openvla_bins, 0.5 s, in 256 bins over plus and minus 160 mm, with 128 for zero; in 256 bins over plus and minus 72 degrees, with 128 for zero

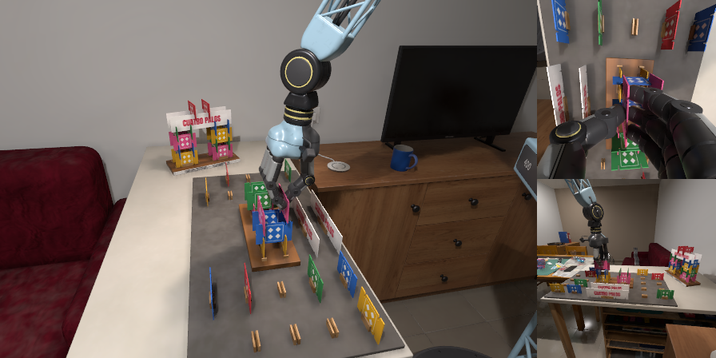R 36 35 728, -14 89 44, -97 -3 -24, 0, tips 0 -12 175, 30 8 178, 0 9 178, -30 9 178. Base. Camera 552, 2 -88 -47

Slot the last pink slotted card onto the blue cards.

128 138 134 128 130 129 0 128 128 128 128 128 128 128 128 128 128 128 128 128 128 128
